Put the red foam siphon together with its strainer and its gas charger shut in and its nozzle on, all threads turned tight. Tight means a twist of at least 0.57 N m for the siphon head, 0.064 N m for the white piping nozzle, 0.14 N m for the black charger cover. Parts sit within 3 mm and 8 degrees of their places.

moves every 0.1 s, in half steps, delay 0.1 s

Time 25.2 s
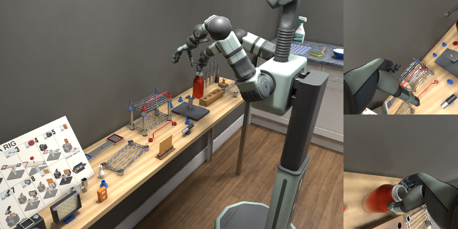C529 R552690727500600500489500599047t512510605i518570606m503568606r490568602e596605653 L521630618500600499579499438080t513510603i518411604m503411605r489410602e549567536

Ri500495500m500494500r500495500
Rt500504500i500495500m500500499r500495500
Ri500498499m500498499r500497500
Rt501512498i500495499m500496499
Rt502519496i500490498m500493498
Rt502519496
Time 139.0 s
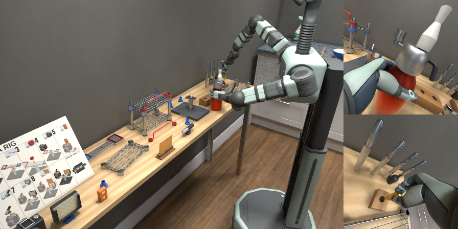C529 R604698769500600500474500596011t513527604i518549605m503551606r489544602e634590707 L579700684506526596600500494069t514502605i518419606m504421607r490419604e588661575

R495390472
R494390469500498500500
R491392464500496500500
R486396455500496500500
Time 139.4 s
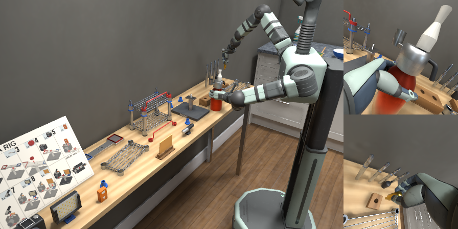C529 R602677765500600500473500596011t513527604i518549605m503551606r489544602e639578699 L579700684506526596600500494069t514502605i518419606m504421607r490419604e588661575

R481406442500496500500
R475420426500494500500
R468440411500494500500
R463458402500494500500
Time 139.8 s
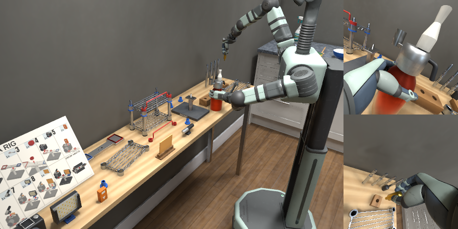C529 R596656751499600500469500595011t513527604i518549605m503551606r489544602e643564681 L579700684506526596600500494069t514502605i518419606m504421607r490419604e588661575

R461476397
R462490395500496500500
R462496395500494500500t499508498m500494497
R462498395500494500500
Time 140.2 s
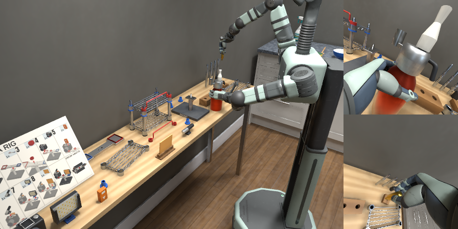C529 R588652729499600501466499594011t513527604i518549605m503551606r489544602e641560666 L579700684506526596600500494069t514502605i518419606m504421607r490419604e588661575

R460498394500494500500
R460498394
R461500392500496500500 Lt499464499i499513502m500515498r500510501
R461500392500494500500
